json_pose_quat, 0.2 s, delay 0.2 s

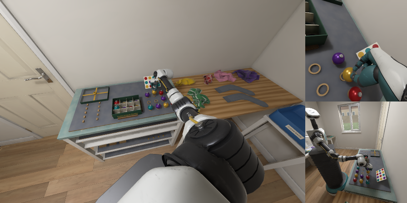R 551 -527 94, 0 0 -100, 100 9 0, 0, tips 15 36 124, 16 58 125, 7 44 68, -10 40 60, -21 40 54. Base. Head -42 49. Camera 51 -59 717, 49 -44 -76, -67 -74 0
{"arm": {"position": [0.551, -0.527, 0.094], "rotation": [0.001, -0.673, -0.739, -0.001], "gripper": 0.000, "thumb": [0.015, 0.036, 0.124], "index": [0.016, 0.058, 0.125], "middle": [0.007, 0.044, 0.068], "ring": [-0.010, 0.040, 0.060], "little": [-0.021, 0.040, 0.054]}, "base": [0.000, 0.000, 0.000], "head": [-0.732, 0.851]}

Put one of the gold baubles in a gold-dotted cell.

{"arm": {"position": [0.557, -0.446, 0.140], "rotation": [0.000, -0.668, -0.744, -0.001], "thumb": [0.016, 0.049, 0.120], "index": [0.018, 0.046, 0.121], "middle": [0.007, 0.044, 0.064], "ring": [-0.010, 0.042, 0.057], "little": [-0.021, 0.041, 0.052]}}
